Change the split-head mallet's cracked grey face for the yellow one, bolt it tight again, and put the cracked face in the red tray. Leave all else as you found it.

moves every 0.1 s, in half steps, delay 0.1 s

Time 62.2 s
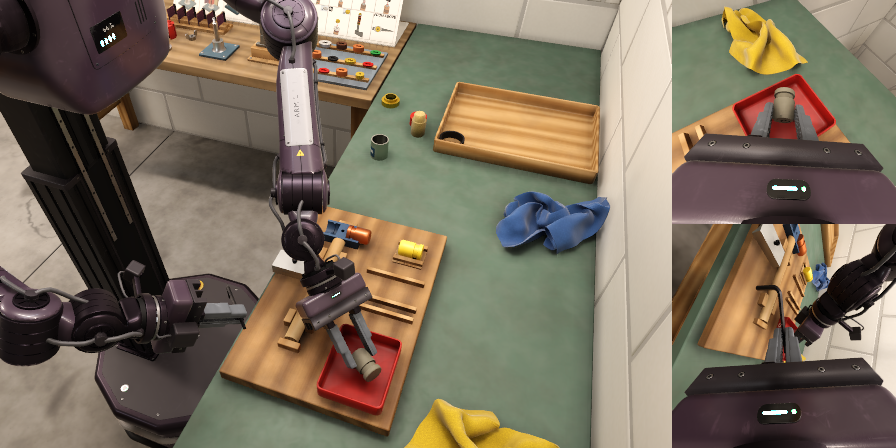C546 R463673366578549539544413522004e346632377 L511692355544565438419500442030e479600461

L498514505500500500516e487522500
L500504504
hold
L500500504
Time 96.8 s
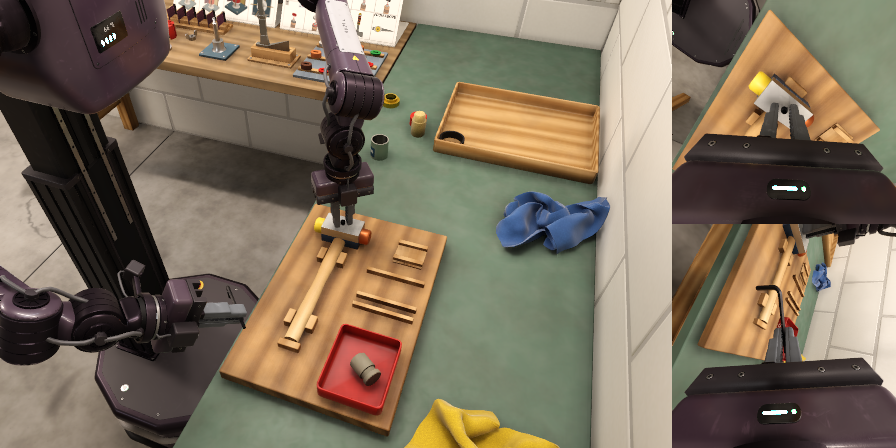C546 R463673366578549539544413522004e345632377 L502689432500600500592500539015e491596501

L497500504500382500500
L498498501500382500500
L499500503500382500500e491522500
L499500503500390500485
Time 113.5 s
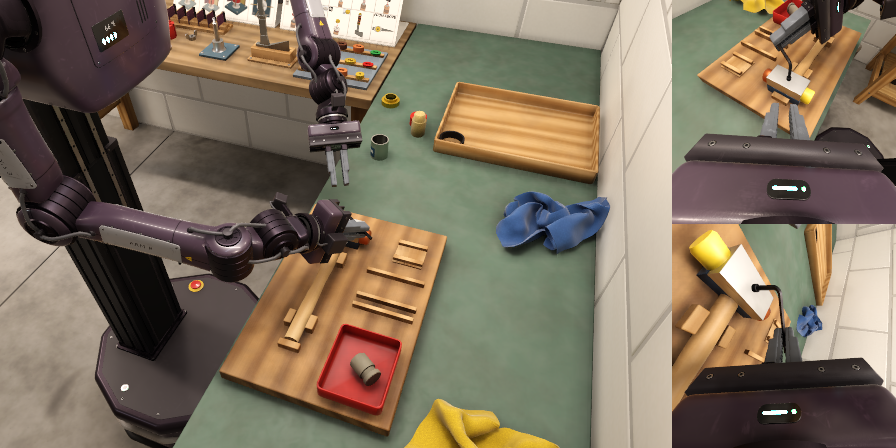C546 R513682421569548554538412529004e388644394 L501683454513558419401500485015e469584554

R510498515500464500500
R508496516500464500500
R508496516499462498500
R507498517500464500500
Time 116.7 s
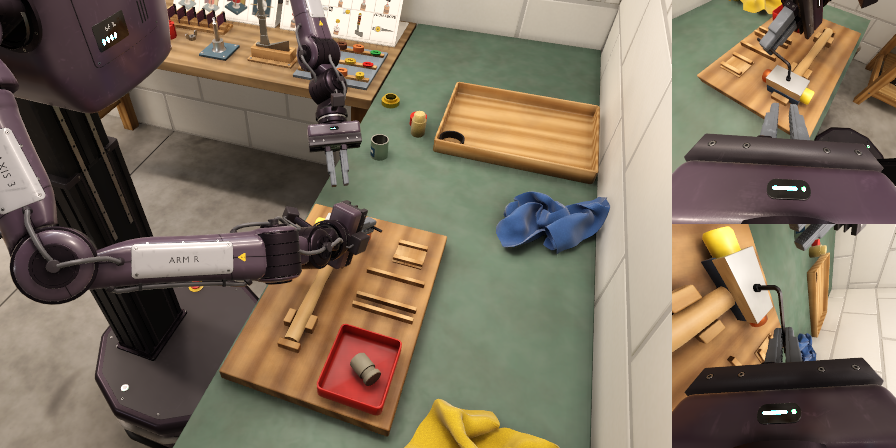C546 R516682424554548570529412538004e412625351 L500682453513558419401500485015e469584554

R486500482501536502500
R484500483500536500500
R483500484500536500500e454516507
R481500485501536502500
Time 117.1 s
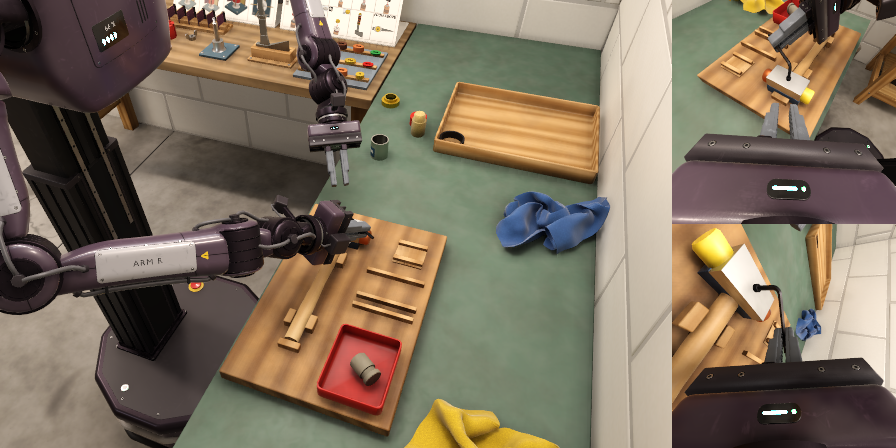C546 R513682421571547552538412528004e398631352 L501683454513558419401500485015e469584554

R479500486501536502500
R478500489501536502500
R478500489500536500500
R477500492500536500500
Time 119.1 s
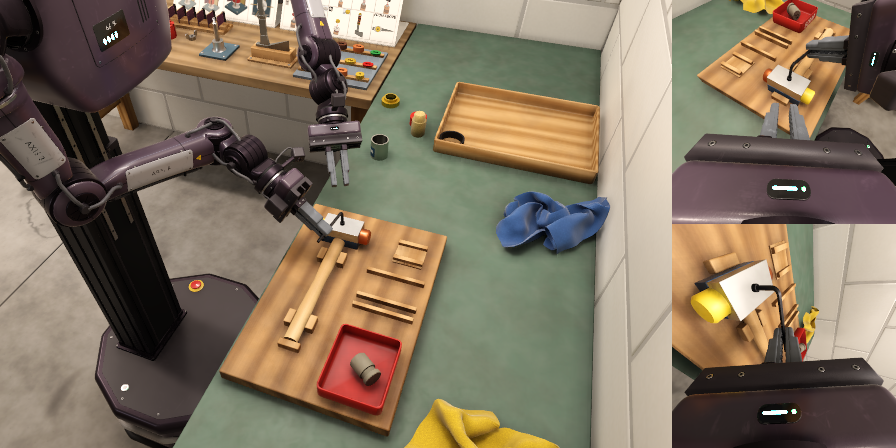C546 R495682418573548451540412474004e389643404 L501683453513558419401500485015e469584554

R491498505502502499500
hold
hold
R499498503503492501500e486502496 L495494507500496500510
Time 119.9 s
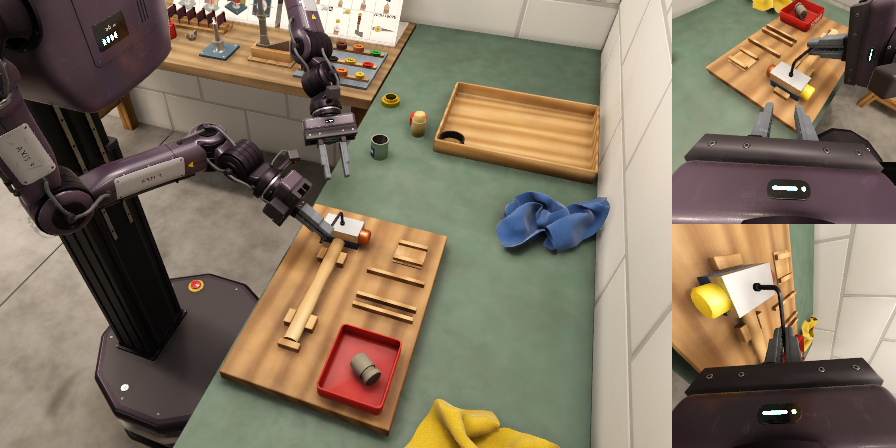C546 R496682417578548459544412480004e385644400 L499680459519559422403500476037e465582558

R502492499 L477474560505470502540
R500480500 L478474557505472502540
R502466499497496499500 L482476551505476502537
R506468494485478506500 L485484535504482500500
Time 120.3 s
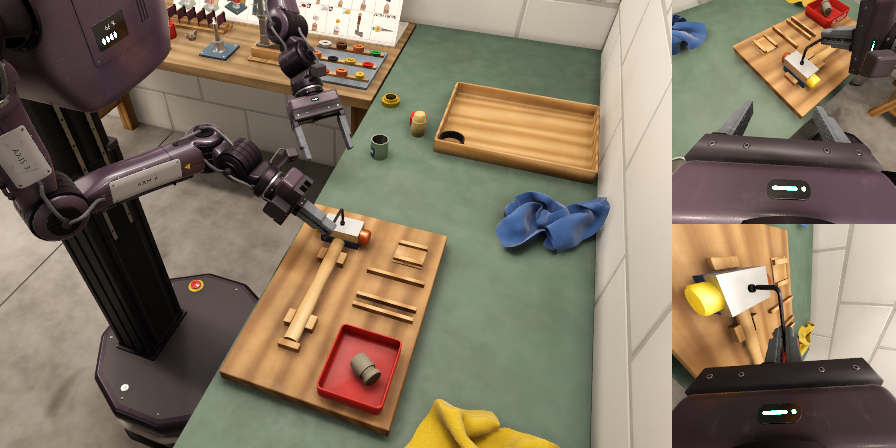C546 R497679418579548463545412483004e384644397 L494675472534563430410500455095e452575567

R514474492470460512500 L491490521503488501500
R520482491462448514500 L495494507
R521488493458442515500e511488406
R519492492457440516500e513482402
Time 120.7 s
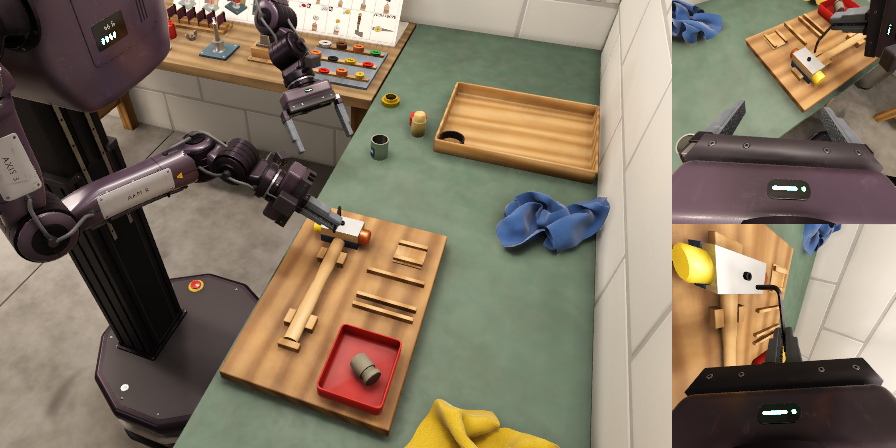C546 R501674416585548477552417519004e384644385 L493673476539565434414500449110e446572569

R517492493458440515500e514476408
R515492494458440515500e516472416
R516494492457440516500
R516498492457442516500
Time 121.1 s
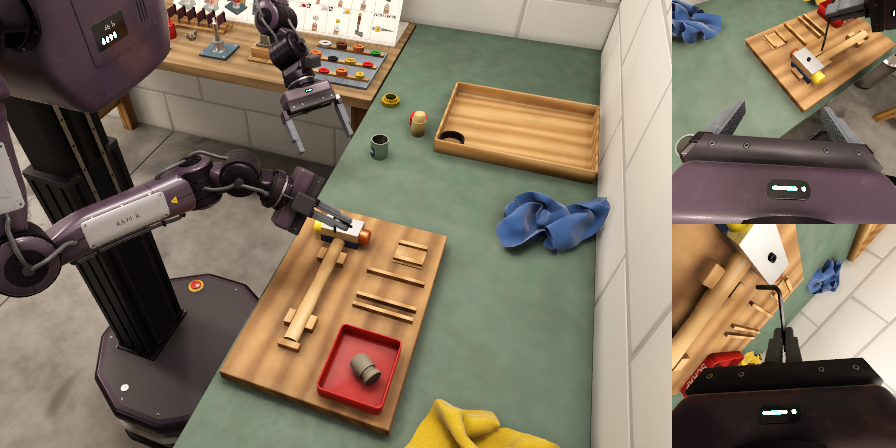C546 R505673415584555499542438566004e388639365 L493673476539565434414500449110e446572569

R515500490456442515500
R517502489454442516500
R516506487454442516500
R516510487454444516500
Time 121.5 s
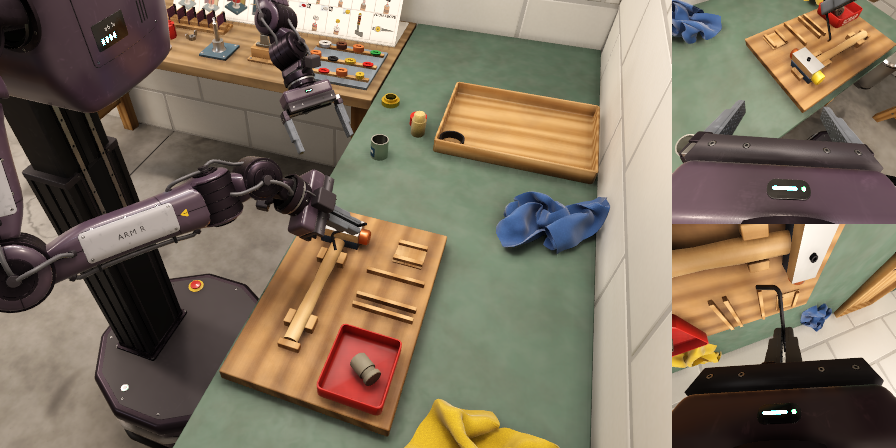C546 R510673413574567513510471595004e393633354 L493673476539565434414500449110e446572569

R515512485451444515500e563478491
R515516485450444513500e570474494
R514520484449446511500
R515522481449448511500
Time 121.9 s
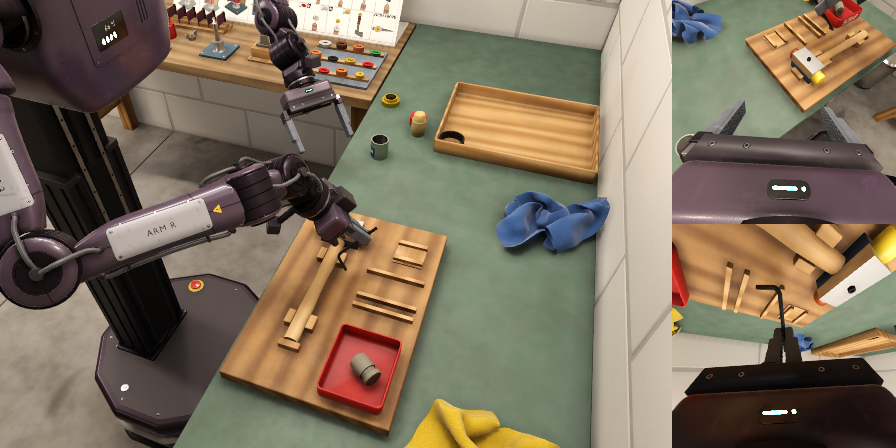C546 R514677409560579514470507595004e406628352 L493673476539565434414500449110e446572569

R516522480447448510500
R518524479448448509500
R518526479448448509500
R518530479452452508500
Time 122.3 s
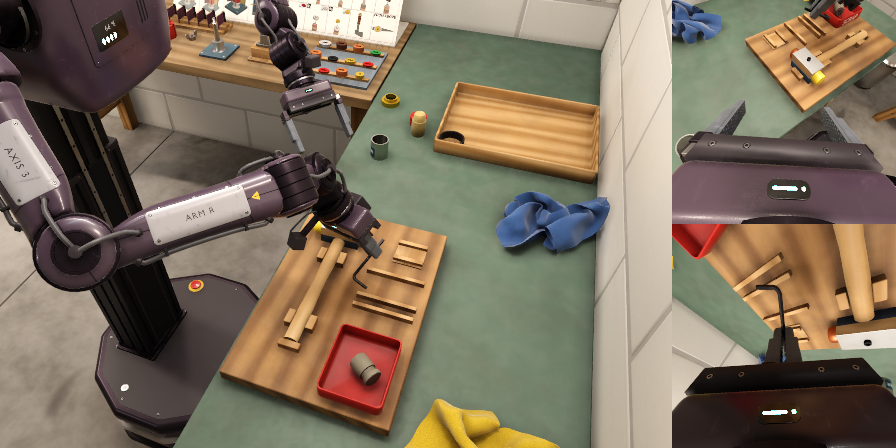C546 R518682405550586502434536566004e420622353 L493673476539565434414500449110e446572569

R516534480458458507500
R510542485469468505500
R505544493479480502500
R502534495
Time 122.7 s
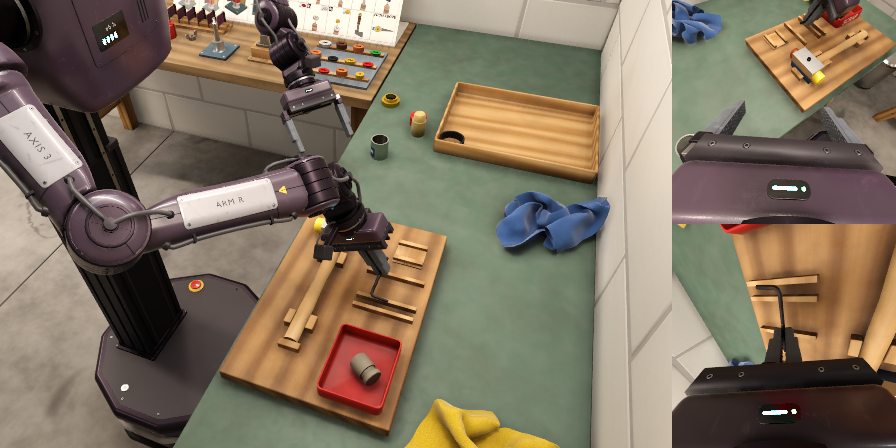C546 R522691401547588491418547532004e429616356 L493673476539565434414500449110e446572569

R499520498497498499500
R496510500
R496502500
hold
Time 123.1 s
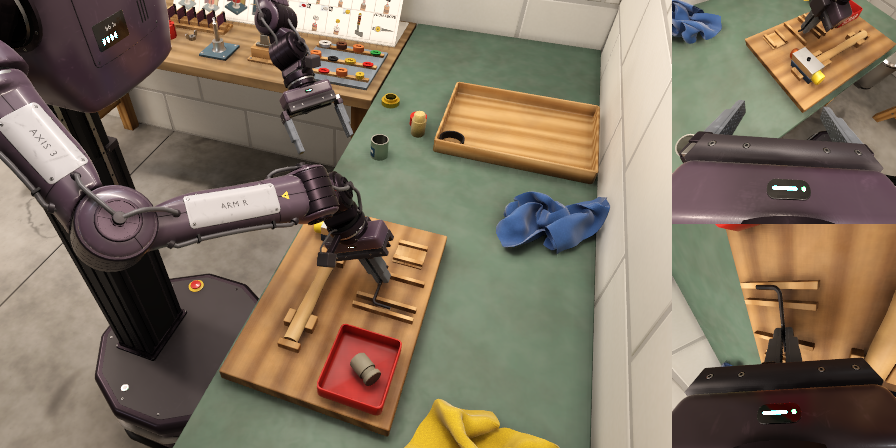C546 R522695401547588489417548528004e431616357 L493673476539565434414500449110e446572569

hold
R497500499501500497500
R497504499500500496500
R497508499498500496500
R497508499498500496500
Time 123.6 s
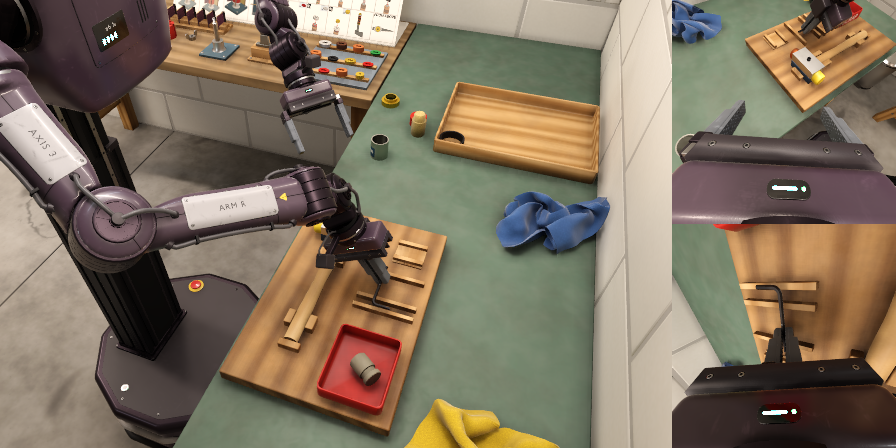C546 R522696401548587489418549529004e430616357 L493673476539565434414500449110e446572569

R499506498
R497504499500500500510
R498500501500500500508
hold
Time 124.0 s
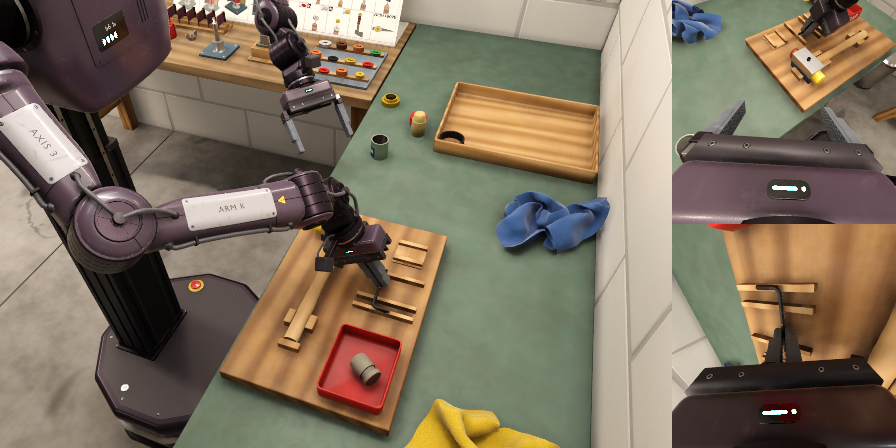C546 R522698401549586488418551528004e430617357 L493673476539565434414500449110e446572569

hold
hold
hold
hold
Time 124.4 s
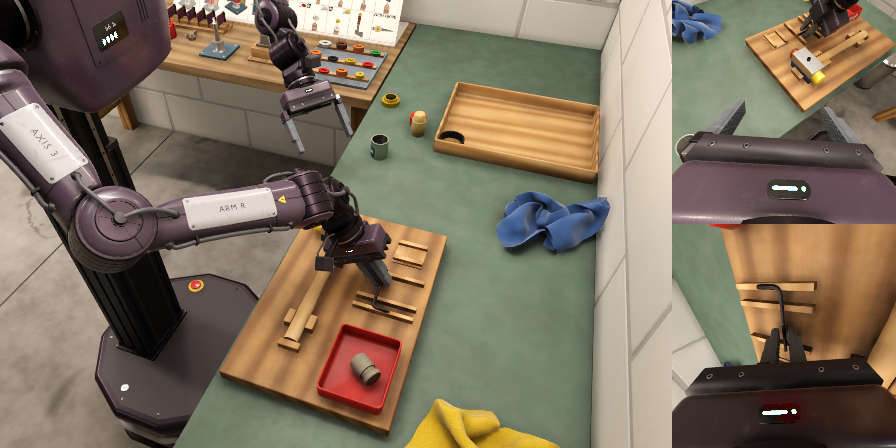C546 R522698401549586488418551528012e430617357 L493673476539565434414500449110e446572569

hold
R495496498
R493490499502500499504
R485474501
R472458503499500498528
R457442496496500493500e477488460
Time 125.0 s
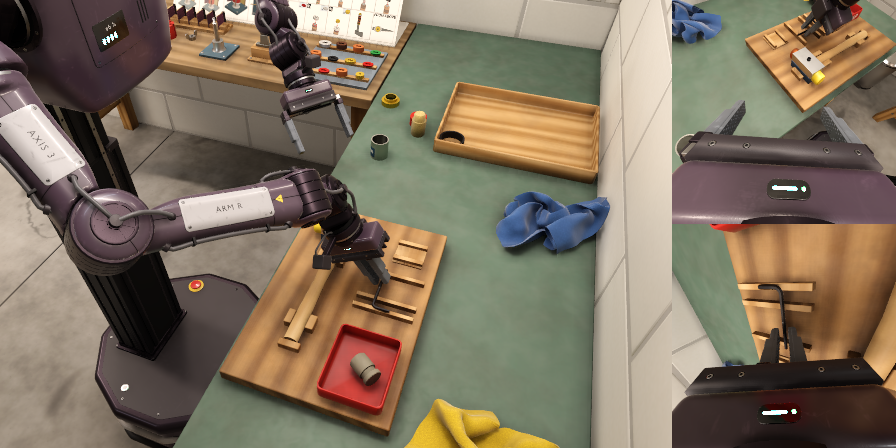C546 R521695401550586489419551528016e429617355 L493673476539565434414500449110e446572569

R446432484494500485540
R439432471493500479533
R435436467491500475540
R438440465490500473532
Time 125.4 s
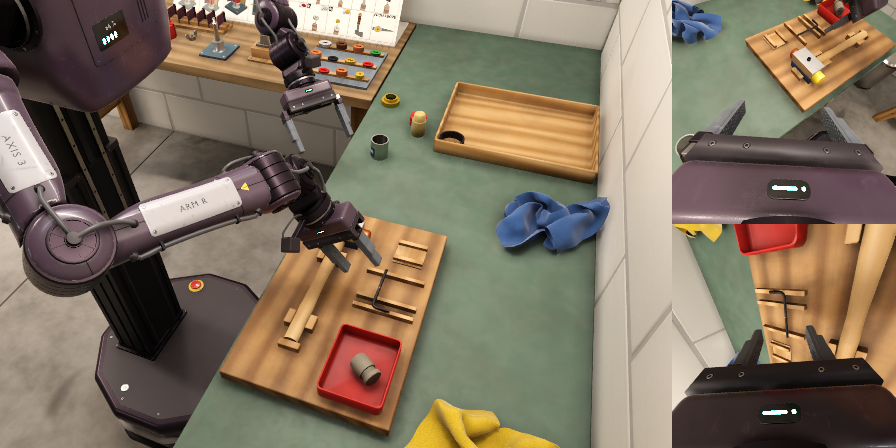C546 R510682399558580486424560526069e421613343 L493673476539564434414500449110e446572569

R445446468491500475527
R458462477495500482500
R474476485497500490500
hold
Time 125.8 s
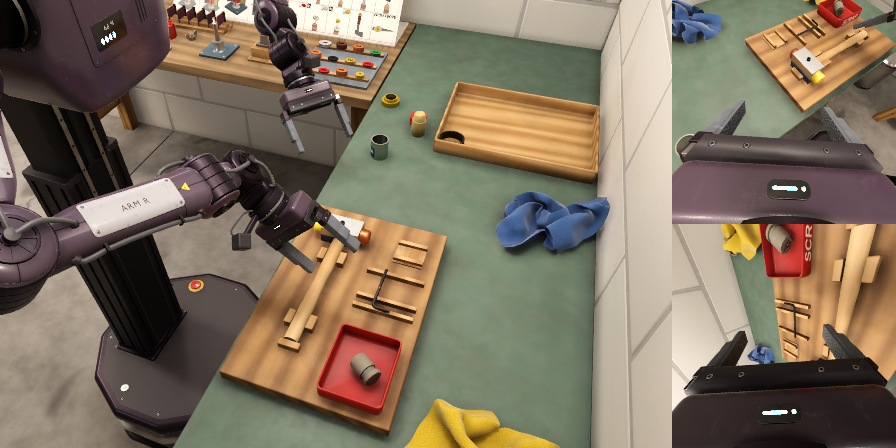C546 R498670392571568481436573522110e415599331 L493673476539565434414500449110e446572569

R495498498499500498500
hold
R497498499
hold
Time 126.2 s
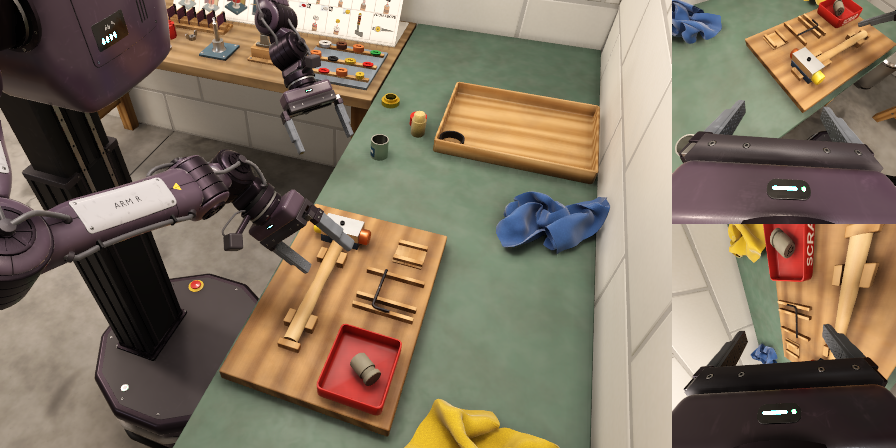C546 R497669391572566481437575522110e415597330 L493673476539565434414500449110e446572569

hold
hold
hold
hold
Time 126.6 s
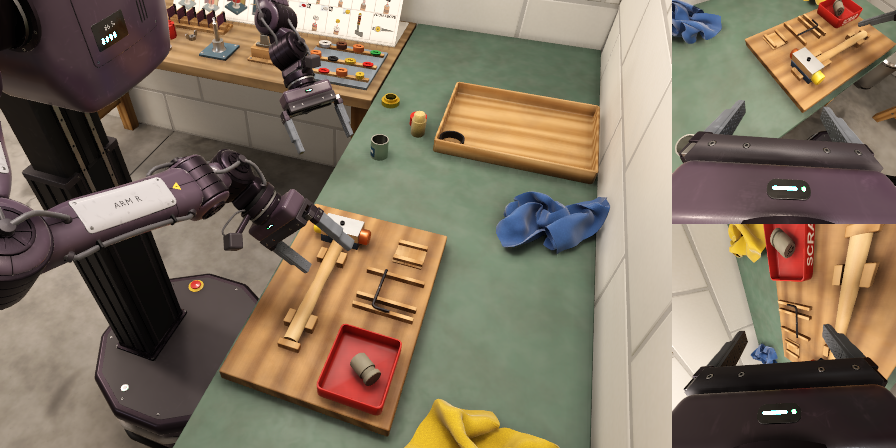C546 R496669391572566481437575522110e415597330 L493673476539565434414500449110e446572569

hold
hold
hold
hold
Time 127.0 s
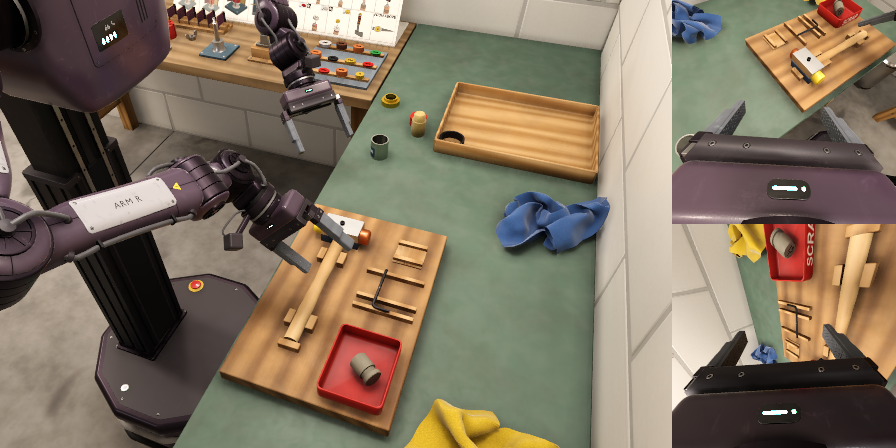C546 R497669391572566481437575522110e415597330 L493673476539565434414500449110e446572569

done
